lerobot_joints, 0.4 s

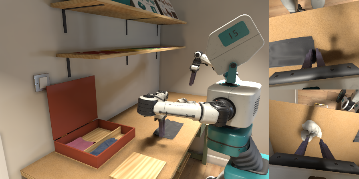R joints 111 65 -82 67 89 -108 -7, 498 -518 221, 18 2 -98, -16 99 0, 50. L joints 99 41 -100 116 95 -79 85, 395 128 22, 1 -7 -100, -18 98 -7, 16. Torso joints 255. Base. Camera -179 1092 596, 62 -75 -25, -77 -63 -1
{"right_j1.pos": 111.1, "right_j2.pos": 65.3, "right_j3.pos": -82.3, "right_j4.pos": 67.3, "right_j5.pos": 88.9, "right_j6.pos": -108.0, "right_j7.pos": -6.8, "right_grip.pos": 39, "left_j1.pos": 99.0, "left_j2.pos": 40.5, "left_j3.pos": -100.3, "left_j4.pos": 116.2, "left_j5.pos": 94.9, "left_j6.pos": -79.3, "left_j7.pos": 85.1, "left_grip.pos": 12, "t1.pos": 254.8, "forward.pos": 0.0, "left.pos": 0.0, "turn_left.pos": 0.0}

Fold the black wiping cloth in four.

{"right_j1.pos": 111.1, "right_j2.pos": 65.3, "right_j3.pos": -82.3, "right_j4.pos": 67.3, "right_j5.pos": 88.9, "right_j6.pos": -108.0, "right_j7.pos": -6.8, "right_grip.pos": 39, "left_j1.pos": 99.4, "left_j2.pos": 40.4, "left_j3.pos": -99.9, "left_j4.pos": 116.0, "left_j5.pos": 95.4, "left_j6.pos": -79.8, "left_j7.pos": 85.0, "left_grip.pos": 19, "t1.pos": 254.8, "forward.pos": 0.0, "left.pos": 0.1, "turn_left.pos": 0.0}
